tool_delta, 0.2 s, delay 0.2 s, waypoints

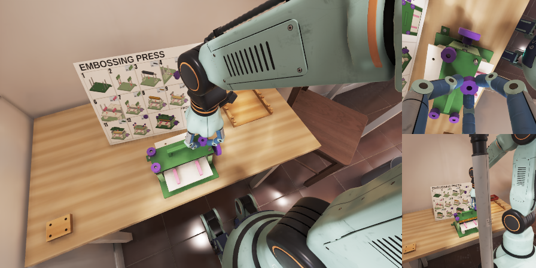R 6 464 249, -1 100 -1, 18 -1 -98, 21, tips 0 -18 146, 16 10 145, -17 9 146. Base. Head -22 60. Camera 642, 0 87 50, 100 0 0

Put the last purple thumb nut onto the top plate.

R522503507500502481486t500511495i486493492m517492491 B500500500 E500499
